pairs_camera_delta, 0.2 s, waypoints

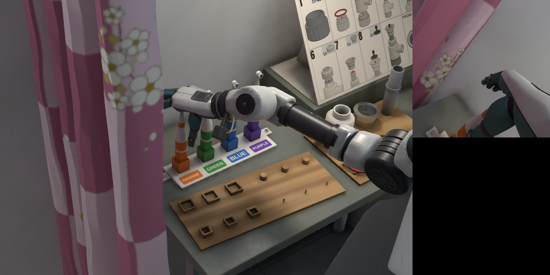R -78 -25 1531, -45 51 73, -78 -62 -4, 96, tips 15 -12 123, 21 106 124, 4 106 125, -12 107 122, -28 103 103. Base. Camera 1930, 4 -75 -66

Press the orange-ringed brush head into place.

position x=+1 y=-2 z=-3 rotation rx=-0.4 ry=-0.4 rz=+0.2 thumb thumb_x=+0 thumb_y=+0 thumb_z=+0 ring ring_x=+0 ring_y=-1 ring_z=+0 little little_x=+0 little_y=+1 little_z=-1 | base forward=+0 left=+0 turn_left=+0.0
